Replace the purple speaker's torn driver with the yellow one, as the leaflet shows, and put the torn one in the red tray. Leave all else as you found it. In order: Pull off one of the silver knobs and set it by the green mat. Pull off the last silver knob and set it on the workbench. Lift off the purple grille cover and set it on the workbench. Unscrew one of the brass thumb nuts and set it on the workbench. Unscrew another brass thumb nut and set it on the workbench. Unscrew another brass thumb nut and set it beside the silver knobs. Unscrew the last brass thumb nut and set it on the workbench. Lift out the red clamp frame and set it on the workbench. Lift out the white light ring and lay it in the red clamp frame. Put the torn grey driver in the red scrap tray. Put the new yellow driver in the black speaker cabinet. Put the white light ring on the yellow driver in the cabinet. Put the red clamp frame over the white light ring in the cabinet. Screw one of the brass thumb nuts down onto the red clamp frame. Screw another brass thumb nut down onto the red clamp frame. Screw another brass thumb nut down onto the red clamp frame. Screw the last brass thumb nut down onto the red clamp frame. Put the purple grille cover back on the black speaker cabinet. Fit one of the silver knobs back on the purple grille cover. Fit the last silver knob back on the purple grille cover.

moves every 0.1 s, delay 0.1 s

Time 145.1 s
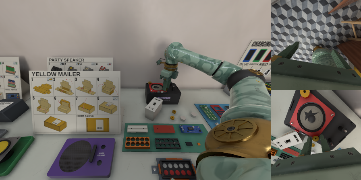C534 R549588380500600501583500556028e599546328 L397662220500600500559500581110e396576154 E456534

R500499500500561501500
R500499500500561501500
R500500500499562501500
R500499499500561501500
R500500499500557500500
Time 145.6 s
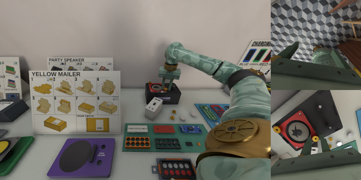C534 R549588380500600500586500450028e599546328 L397662220500600500559500581110e395576154 E456534

R500502500500536500500
R500504500500514500500
hold
hold
hold
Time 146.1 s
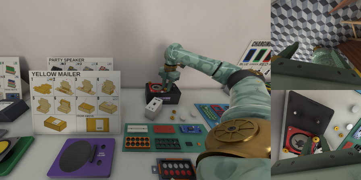C534 R549589380501600500557500418028e599546328 L397662220500600500559500581110e395576154 E456534

R500500500500492500488
R500500500500482500500
R500499500500464500500
R501499499500448500500
R501499499500441500500
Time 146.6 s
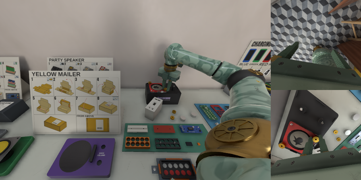C534 R549589380500600500583500444020e599546328 L397662220500600500559500581110e395576154 E456534

R501499499500439499494
R501500500500439499500
R501500500500438499500
R501500500500438499500
R501500500501439499500
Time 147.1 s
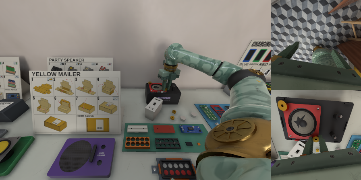C534 R549589380500600500587500550020e599546328 L397662220500600500559500581110e396576154 E456534

R501500500501439499500
R501500500501438499500
R501500500501438498500
R501500500501439499500
R501500500500439499500
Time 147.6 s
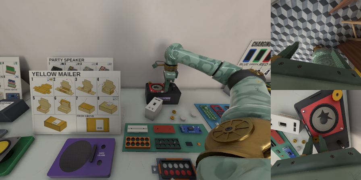C534 R549589379500600500493500600020e599546328 L397662220500600500559500581110e396576154 E456534

R501500500500439499500
R501500500501438499500
R501500500501438499500
R501500500500439499500
R501500500500439499500
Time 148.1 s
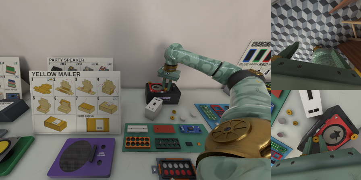C534 R549589379500600500407500538020e599546328 L397662220500600500559500581110e396576155 E456534

R501500500500438499500
R501500500501439499500
R501500500501438499500
R501500500500438499500
R501500500500439499500
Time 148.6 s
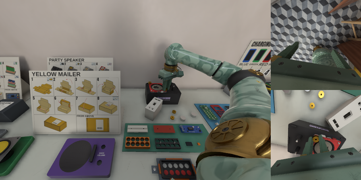C534 R549589379500600500426500433020e599546328 L397662220500600500559500581110e396576154 E456534

R501500500500443499500e501498500
R501500500500464500500
R500500500500486500500
hold
hold
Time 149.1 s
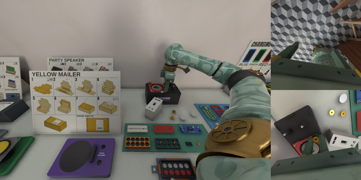C534 R549589380500600500483500401020e599546328 L397662220500600500559500581110e396577155 E456534

R501498500500505500510
R501496500500512500508
R501496500500529500500
R500498499500546500500
R500499499500556501500
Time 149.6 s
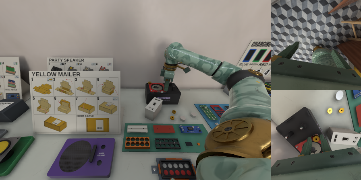C534 R549588380500600500455500411028e599546328 L397662220500600500559500581110e395577155 E456534

R500500499500558501500
R500499500500558500500
R500499500500558500500
R500500500500558501500
R501500499500558500500
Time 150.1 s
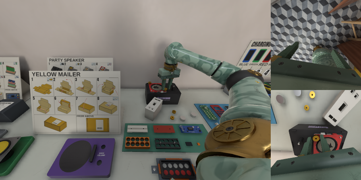C534 R549588380500600500400500495028e599546328 L397662220500600500559500581110e396577154 E456534

R501500499500557500500
R500500500500557500500
R500499500500558501500
R500499500500558501500
R500499499500558500500
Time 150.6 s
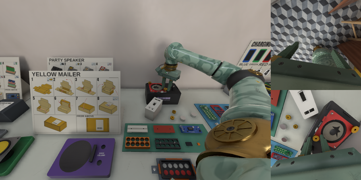C534 R549588380500600500447500585028e599546328 L397662220500600500559500581110e395577154 E456534

R500500499500558500500
R500500500500558501500
R501499500500558501500
R501499500500558501500
R500500499500558500500
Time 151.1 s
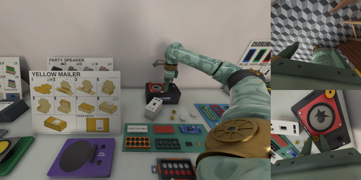C534 R549588380500600500548500588028e599546328 L397662220500600500559500581110e395577155 E456534

R500500499500557500500
R500500500500558501500
R501499500500558501500
R501500499500553501500
R500502499500534501500
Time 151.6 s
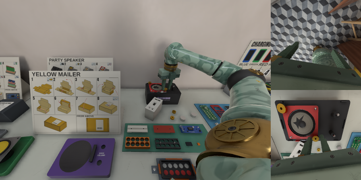C534 R549588380500600500600500503028e599545328 L397662220500600500559500581110e395577155 E456534

R500503500500514500500
hold
hold
hold
R500500499500496500488
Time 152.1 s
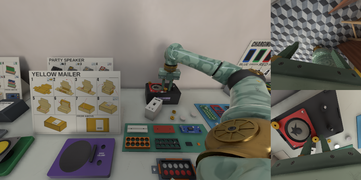C534 R549589380501600500598499482028e599546328 L397662220500600500559500581110e395577154 E456534

R500500500500489500500
R501500500500470500500
R501500500500451500500
R501500500500442499494
R501500500500440499500
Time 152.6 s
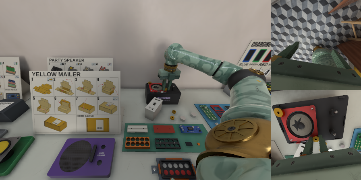C534 R549589380500600500594500533020e599546328 L397662220500600500559500581110e396577155 E456534

R501500500500440499500
R501500500501440499500
R501500500501440499500
R501500500501440499500
R501500500500440499500
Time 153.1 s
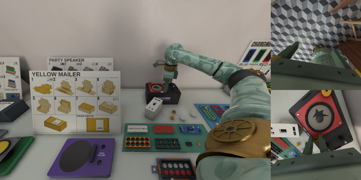C534 R549589380500600500514500599020e599546328 L397662220500600500559500581110e396577155 E456534

R501500500501440499500
R501500500501440499500
R501500500501440499500
R501499500500440499500
R501497500500440499500
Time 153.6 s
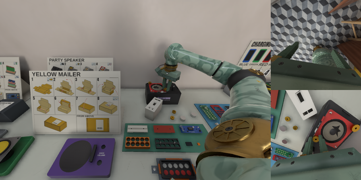C534 R549589380500600500418500558020e599546328 L397662220500600500559500581110e396577155 E456534

R501497499501441499500
R500498499501440499500
R500499500500440499500
R500500500499444500500
R500500500500464500500
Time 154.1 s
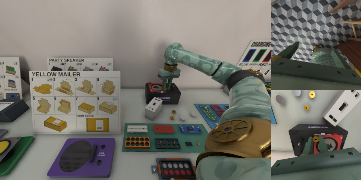C534 R549588380501600500411501455020e599547328 L397662220500600500559500581110e395577154 E456534

hold
R500499499500498500500
hold
hold
hold
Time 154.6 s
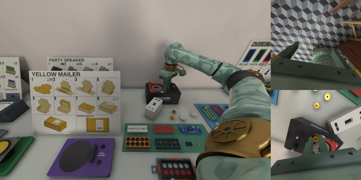C534 R549588379500600500422500437020e599546328 L397662220500600500559500581110e395577155 E456534

R501494500
R502489499500502500500
R506486494500515500500
R511486489500531500500
R515493484500544500500
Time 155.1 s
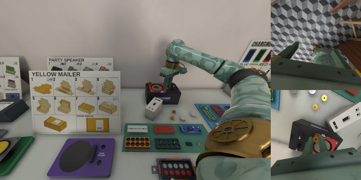C534 R551583377501600500410501456020e601541326 L397662220500600500559500581110e396577154 E456534

R517501482500551501500
R519506482500554501500
R519508481500555501500
R519513481500554501500e507471477
R519518482500554501500e505477480
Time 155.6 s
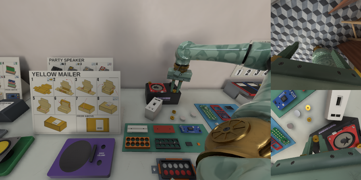C534 R561587368500600501413500549020e607520313 L397662220500600500559500581110e396577155 E456534

R519523482500554501500
R519527482499554500500
R519529481499554500500
R519530482500552500500
R515532486501541500500
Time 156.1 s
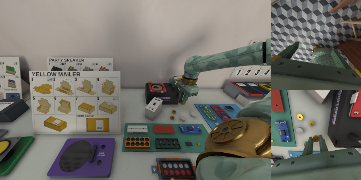C534 R571602358501600500493500600020e607510306 L397662220500600500559500581110e396577154 E456534

R509532491500528501500
R504525496500514501500
R502517498
R500510499
R500506500
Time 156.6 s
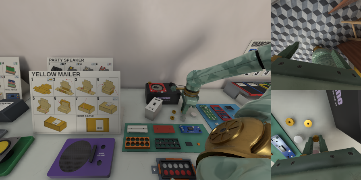C534 R573614356500600500519500598020e606512309 L397662220500600500559500581110e395577155 E456534

hold
hold
hold
R500500500
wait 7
R500500500500500500510
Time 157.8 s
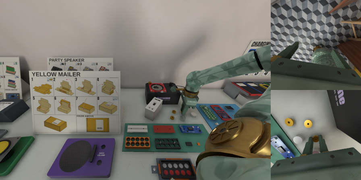C534 R573614356500600500519500598020e606513310 L397662220500600500559500581110e395577155 E456534

R500500500500500500508
hold
hold
R501498499
R501495500
R500489501500501500500
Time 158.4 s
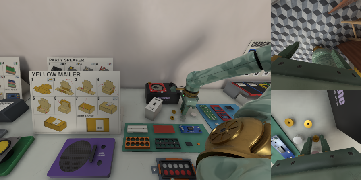C534 R573613356500600500519500598028e606512309 L397662220500600500559500581110e395577154 E456534

R497478503500505500500
R493468505500512500500
R486461512500526500500
R480459519500538500500
R475461524500546501500
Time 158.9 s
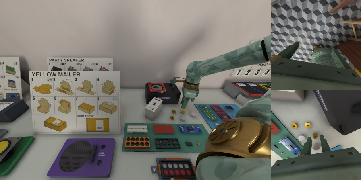C534 R569599360501600501545499589028e601503308 L397662220500600500559500581110e395577155 E456534

R473466526500550501500e471481514
R471476526500553501500e475493519
R471486527500553501500e481504522
R472492528500554501500e481509524
R472495528501554501506e480510524
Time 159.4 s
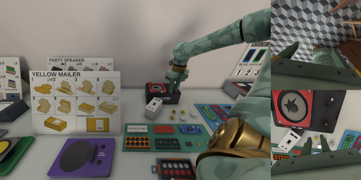C534 R555585374501600500598499518028e587500319 L397662220500600500559500581110e395577155 E456534

R471497527501554501500e481514524
R471497527501554501500e482517524
R472498528501554501500e480517523
R472498528501554501500e477516521
R472498528501554501500e473517521
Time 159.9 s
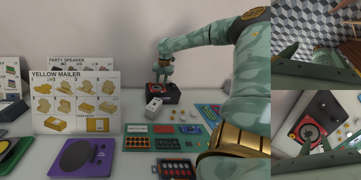C534 R540584389501600499569499427034e575508332 L397662220500600500559500581110e395577155 E456534

R473498527501553501500e471515518
R476498524501548501500e470512515
R481499519501538500500e474509510
R489499511501522500500
hold
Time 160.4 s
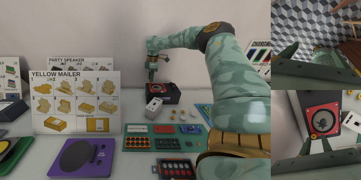C534 R528583400501600499494499400034e561514339 L397662220500600500559500581110e396576154 E456534

hold
hold
R503506501501509500500
R506513502501517501500
R505515501501514501500
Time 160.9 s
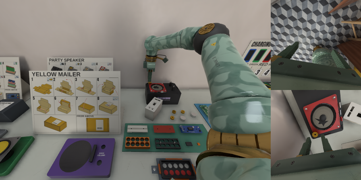C534 R528585401500600500482500402034e562514339 L397662220500600500559500581110e396577155 E456534

R503513500500507500500
R501508500
R500503500
hold
hold
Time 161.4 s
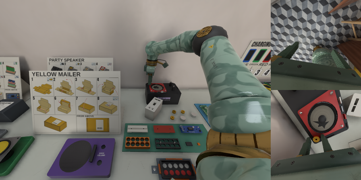C534 R529590401500600500473500404034e561515339 L397662220500600500559500581110e396577154 E456534

R500499499501489500466
R500499499501475500500
R500499500500459500500
R501499500500446499500
R501499500500440499500
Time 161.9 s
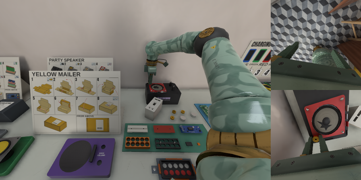C534 R529590401500600501516501401021e564518340 L397662220500600500559500581110e396577155 E456534

R501499500500439500500
R501499500501439500500
R501499500501439500500
R501499500501439499500
R500499500500439499500
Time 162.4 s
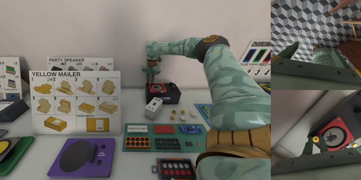C534 R529590401500600501596501471020e568523341 L397662220500600500559500581110e396577154 E456534

R500500500500438499500e504512502
R501500500501439499500
R501500500501439499500
R501500500501439499500
R501500500501439499500
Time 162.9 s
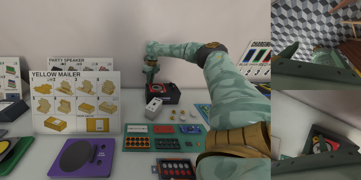C534 R529590401500600500568500574020e570528342 L397662220500600500559500581110e396577155 E456534

R500500500501439499500
R500500500501438499500e503509502
R500500500501439499500
R500500500501439499500
R500500500501443500500
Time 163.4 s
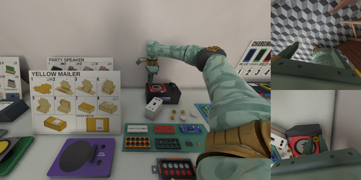C534 R529589401500600500464500593020e571531342 L398662220500600500559500581110e396576154 E456534

R500500500501463500500
hold
hold
hold
R501500500500504501510
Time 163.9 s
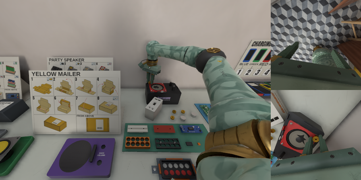C534 R529589401500600501428500569020e571532342 L398662220500600500559500581110e396576154 E456534

R501500500500511501508
R501499500500529501500e500500500
R500499500500548500500
R500499500499557500500
R500499500500558501500
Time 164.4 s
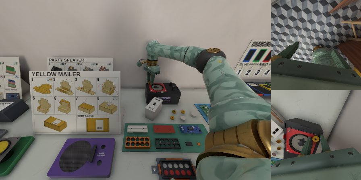C534 R529590402500600501471499596028e570531342 L397662220500600500559500581110e395577155 E456534

R500499500500559501500
R501499499500559501500e500495499
R500499499499558501500
R500500499499558501500
R500499500500558501500
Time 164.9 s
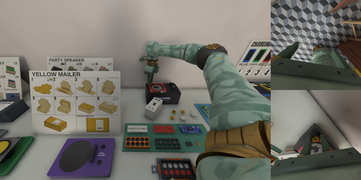C534 R529589401500600501570500572028e569527342 L397662220500600500559500581110e395577154 E456534

R500499500500559501500e498494499
R501499500499559501500
R501500499499558501500
R500499499500558501500
R500499499500559500500
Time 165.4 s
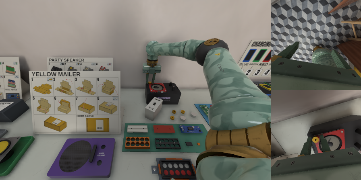C534 R529589401500600501596500473028e568523341 L397662220500600500559500581110e396576154 E456534

R501499500499559500500
R500499500500559501500
R500499500500559501500e495492498
R501499500500554501500
R501500500500535501500
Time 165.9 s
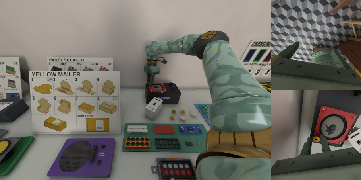C534 R529589402500600501523501403028e564518340 L397662220500600500559500581110e395577155 E456534

R500500499500512500488
R500500499500498500500
R500499500500489500500
R500499500500470500500
R500499500501452499493
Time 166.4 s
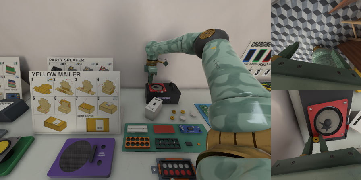C534 R529589401500600500514500401021e564518340 L397662220500600500559500581110e395577154 E456534

R500499500501443499504
R500499500500442500500
R500500500500442500500
R501500500500441500500
R501500500501441499500
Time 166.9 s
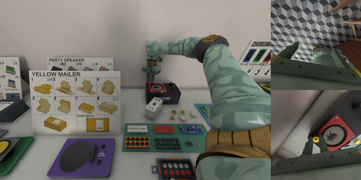C534 R529589402500600501592500461021e567523341 L397662220500600500559500581110e396577154 E456534

R501500499501442499500
R501500499500441499500
R501500499500441499500e503511503
R501500500500441499500
R501500500501441499500
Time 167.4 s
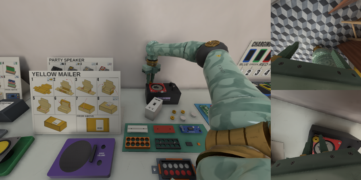C534 R529589401500600500578500563020e570528342 L397662220500600500559500581110e396577154 E456534

R501500500501442499500
R501500500501442499500
R501500500501442499500
R501500500501441499500e503509501 Le500500500
R501500500501441499500
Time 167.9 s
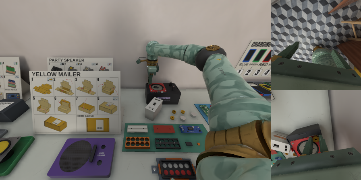C534 R529589401500600500483500598020e571531342 L397662220500600500559500581110e396577155 E456534

R501500500501445499500
R501500500501465500500
hold
R501500500500498500500
hold
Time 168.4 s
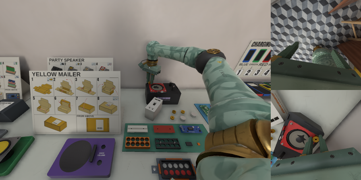C534 R529589401500600501427499569020e571533342 L397662220500600500559500581110e396577155 E456534

hold
R501500500500505500510
R501500500500512500508
R500499500500530500500
R500499500500548500500e498497500
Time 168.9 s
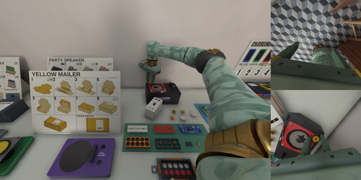C534 R529589401500600501436499577028e571532342 L397662220500600500559500581110e395577154 E456534

R500499500500557501500
R500500499499558501500
R500499499499559501500
R500499500500559501500
R500499500500559501500e499495499
